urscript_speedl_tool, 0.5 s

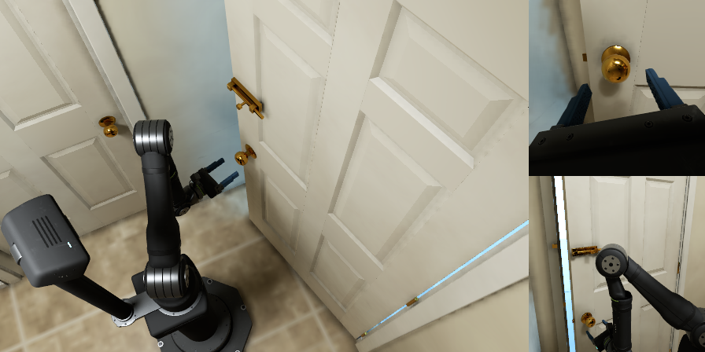R -151 1548 766, 77 0 63, 60 -30 -74, 84. Camera 2425, -1 90 43, 100 1 0

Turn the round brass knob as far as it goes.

speedl(in_tool([-0.001, -0.004, 0.125, 0.02, 0.01, 0.00]), a=5)
rq_move(60)
